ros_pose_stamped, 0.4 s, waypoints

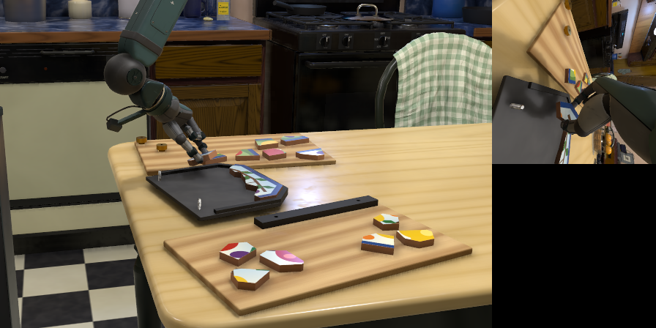R 332 192 809, 59 -14 -80, 22 97 0, 18, tips 15 25 124, 15 70 125, 6 45 62. Base. Camera 409 -1138 1198, 1 96 -29, 100 0 2
pose: {position: {x: 0.3317, y: 0.1922, z: 0.8095}, orientation: {x: 0.107, y: 0.942, z: -0.038, w: 0.316}}
gripper: {position: 0.0179}
thumb: {thumb_x: 0.0154, thumb_y: 0.0245, thumb_z: 0.1241}
index: {index_x: 0.0154, index_y: 0.0700, index_z: 0.1252}
middle: {middle_x: 0.0064, middle_y: 0.0449, middle_z: 0.0624}
base: {forward: 0.0000, left: 0.0000, turn_left: 0.000}

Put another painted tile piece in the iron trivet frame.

pose: {position: {x: 0.3318, y: 0.1939, z: 0.8092}, orientation: {x: 0.106, y: 0.942, z: -0.037, w: 0.316}}
gripper: {position: 0.0038}
thumb: {thumb_x: 0.0163, thumb_y: 0.0286, thumb_z: 0.1230}
index: {index_x: 0.0162, index_y: 0.0648, index_z: 0.1241}
middle: {middle_x: 0.0064, middle_y: 0.0449, middle_z: 0.0639}
